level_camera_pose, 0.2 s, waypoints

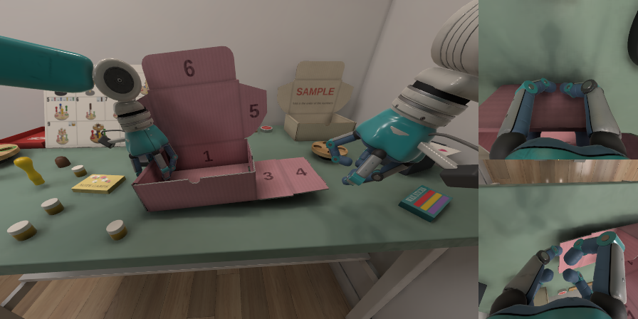R 198 176 235, -23 95 21, -70 -31 65, 6, tips 0 0 124, 19 0 91, 0 19 91, -19 0 91. L -190 234 324, 16 99 -1, -71 12 70, 12, tips 0 13 119, 13 0 120, 0 -12 118, -11 0 118. Base. Head -3 30. Camera 1106, 0 50 87, 100 0 0
R550544309477595521430469565006t500500500i500500500m500500500r500500500 L452558331516599499429512570012t500500500i500500500m500500500r500500500 B500500500 E500500

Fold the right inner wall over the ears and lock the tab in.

R550551309477595520430469564005t500500499r500500501 L452560330515599499429511570001t500478483i465500468m500528477r528500476
